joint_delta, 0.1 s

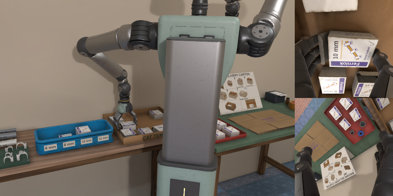R joints 139 23 -127 97 -72 42 66, 536 -161 1292, 0 0 -100, 0 100 0, 126, tips 0 -75 145, 23 74 147, 0 74 147, -23 74 147. L joints 62 70 -104 103 -50 -17 -118, 376 404 832, 2 -2 -100, 57 -82 3, 97, tips 0 65 145, 23 -49 147, 0 -50 147, -23 -49 147. Torso joints 876. Base. Camera -1098 -35 1488, 93 19 -30, 21 -98 2

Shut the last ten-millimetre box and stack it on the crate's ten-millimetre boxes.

Rm500500500r500500500 L507486502500474487520495t500491500i500499500m500501500r500500501 B500500500
